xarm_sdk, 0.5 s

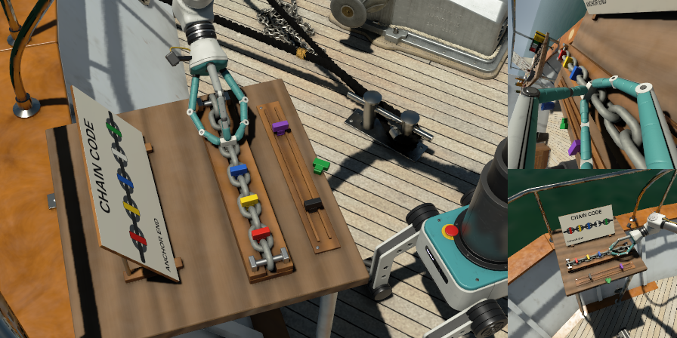R 633 -169 867, 7 87 -48, -6 -48 -87, 24, tips 0 -15 195, 19 -4 196, -20 -5 197. Base. Camera 882 696 1928, -20 -58 -79, -94 35 -1
arm.set_servo_cartesian([633.2, -168.8, 867.4, -119.0, 1.0, -5.0])
arm.set_gripper_position(116)
arm.move_thumb(0.0, -15.4, 195.0)
arm.move_index(18.7, -4.5, 196.3)
arm.move_middle(-19.9, -4.6, 196.7)
base.move(0.0, 0.0, 0.0)

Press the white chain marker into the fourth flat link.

arm.set_servo_cartesian([633.3, -166.5, 865.8, -120.2, 1.7, -5.1])
arm.set_gripper_position(55)
arm.move_thumb(0.0, -14.1, 194.5)
arm.move_index(14.7, -4.6, 195.2)
arm.move_middle(-16.1, -4.7, 195.6)
base.move(-0.2, -0.1, 0.0)
